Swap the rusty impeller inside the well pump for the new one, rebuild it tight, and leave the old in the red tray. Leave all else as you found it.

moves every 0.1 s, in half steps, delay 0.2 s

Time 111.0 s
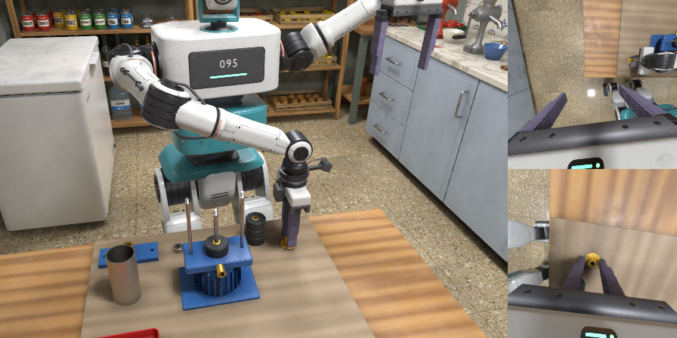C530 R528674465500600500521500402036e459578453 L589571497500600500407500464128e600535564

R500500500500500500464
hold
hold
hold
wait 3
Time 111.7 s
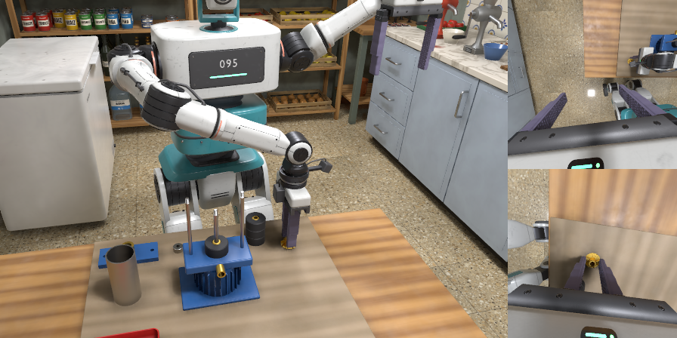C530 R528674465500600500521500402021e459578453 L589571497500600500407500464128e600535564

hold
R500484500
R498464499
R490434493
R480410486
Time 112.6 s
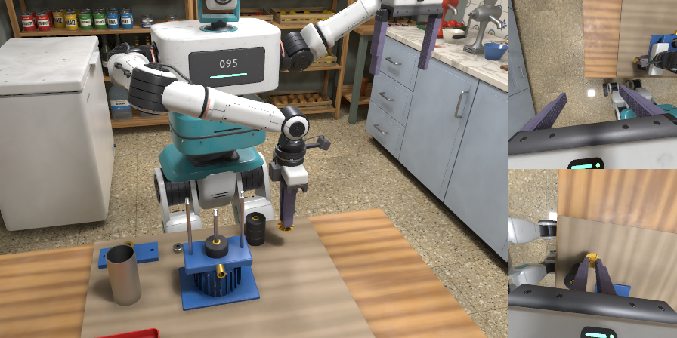C530 R524655462500600500521500402017e452566451 L589571497500600500407500464128e600535564

R457404465
R457404465
R458404463
R456404462
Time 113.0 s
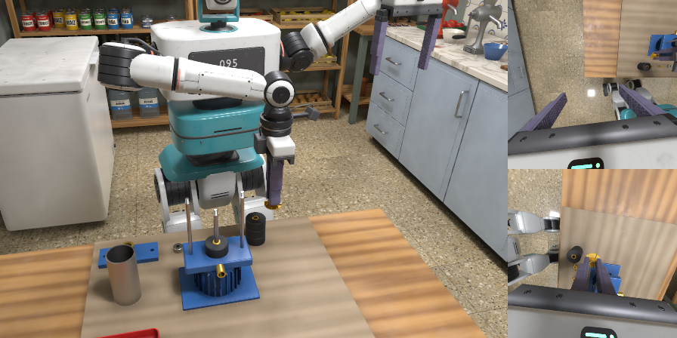C530 R515633454501600500521500402017e440556450 L589571497500600500407500464128e600535564

R450412457
R440428450e447472507
R429460442e438486502
R422494433
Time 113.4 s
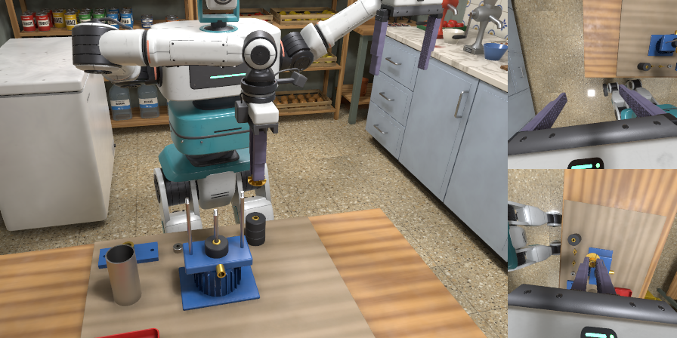C530 R504613446500600500521500402017e429548451 L589571497500600500407500464128e600535564

R430530440
R447556455
R471556477
R493542492
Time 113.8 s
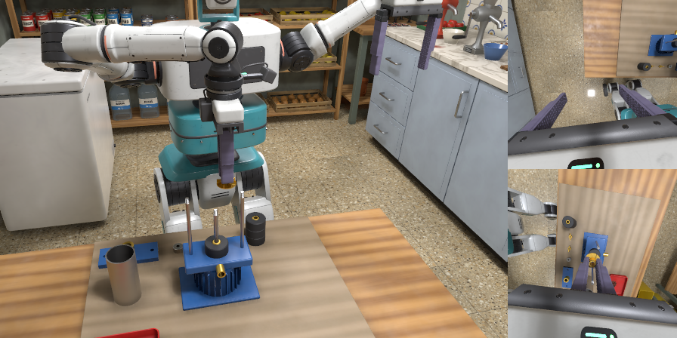C530 R488610433501600501521501402017e415549450 L589571497500600500407500464128e600535564

R500524500
hold
hold
hold
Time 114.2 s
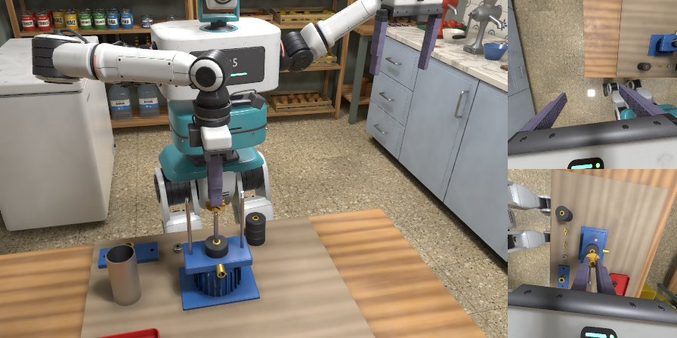C530 R485620430500600500521500402017e412554449 L589571497500600500407500464128e600535564

R501502498
R501506498
R500514500
R499520502
R500522500
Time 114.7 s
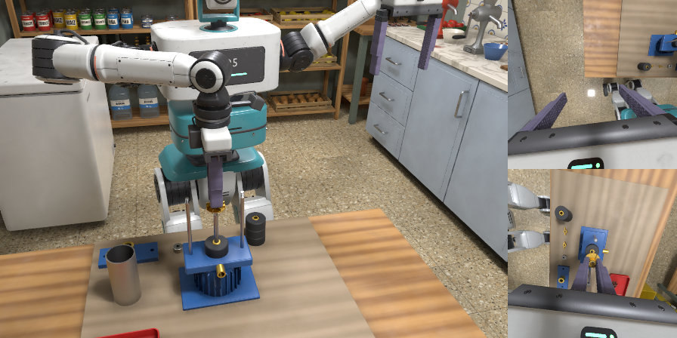C530 R485620430500600500521500402017e412554449 L589571497500600500407500464128e600535564

R500520500
R500514500
hold
R500500500
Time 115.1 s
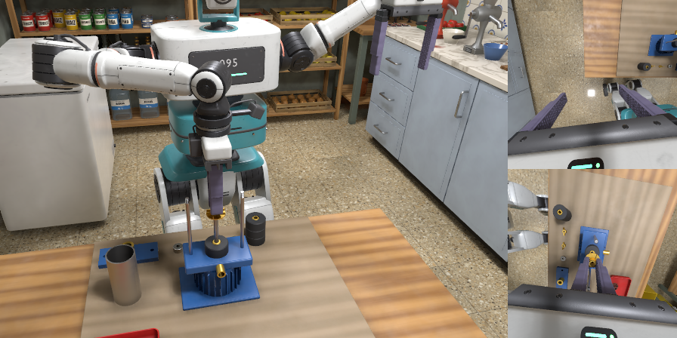C530 R485625430500600500521500402017e412556448 L589571497500600500407500464128e600535564

hold
R500504500
R500526500
R500550500
R500560500e500520496
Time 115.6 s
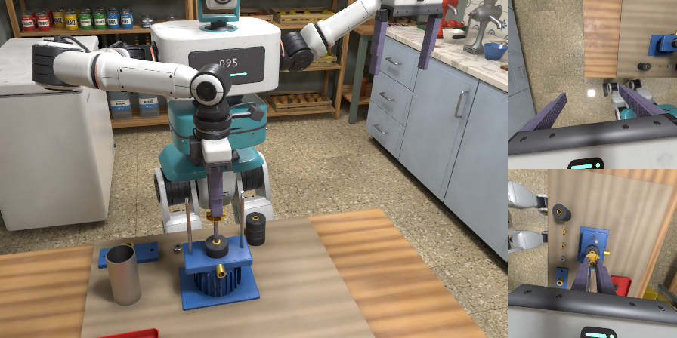C530 R485626430500600500521500402017e412556448 L589571497500600500407500464128e600535564

R500560500
R500546500
R500530500
R500516500
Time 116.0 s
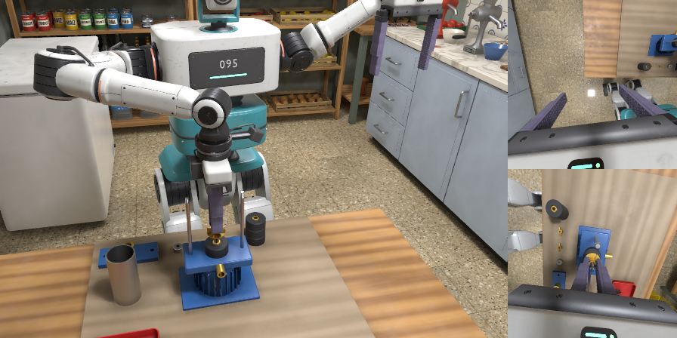C530 R485638430500600500521500402017e412561447 L589571497500600500407500464128e600536564

hold
hold
hold
R500498500500498500511
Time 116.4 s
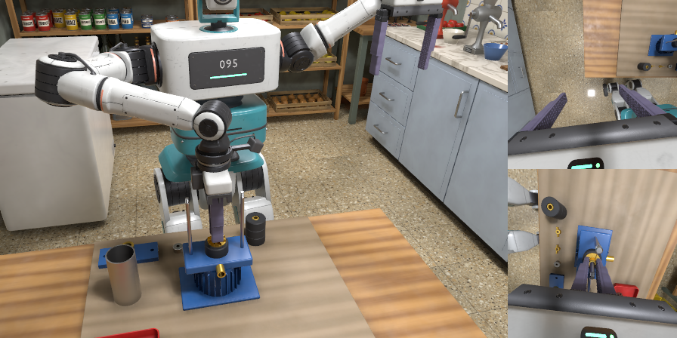C530 R485642430500600500521500402017e412563446 L589571497500600500407500464128e600535564

hold
hold
R500500500
R500488500
R500468500
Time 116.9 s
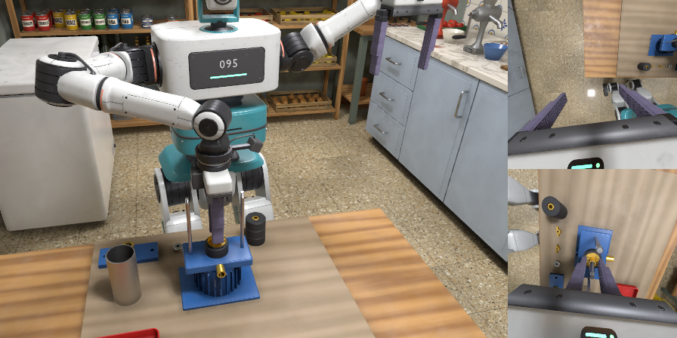C530 R485642430500600500522500402028e412563446 L589571497500600500407500464128e600535564

R500448500
R500438500
R500434500
R500434500
